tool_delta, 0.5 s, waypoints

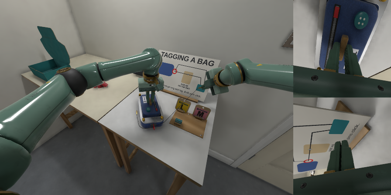R 304 325 485, -5 74 67, 21 67 -72, 1. L 17 368 428, -1 100 0, -99 -1 -14, 11. Base. Head 23 39. Camera 448, 0 63 77, 100 0 0

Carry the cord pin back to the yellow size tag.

R543482497504521517499 L494505500499500469498
